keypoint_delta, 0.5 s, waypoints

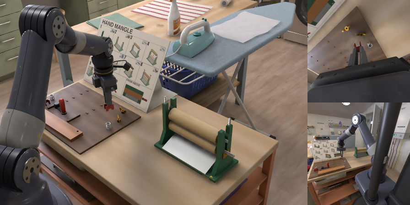R -202 758 1185, 1 100 1, 44 0 -90, 9. Base. Camera 860, -2 55 84, 100 4 0

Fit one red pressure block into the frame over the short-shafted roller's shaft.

R647393420500501490500501510 B500500500
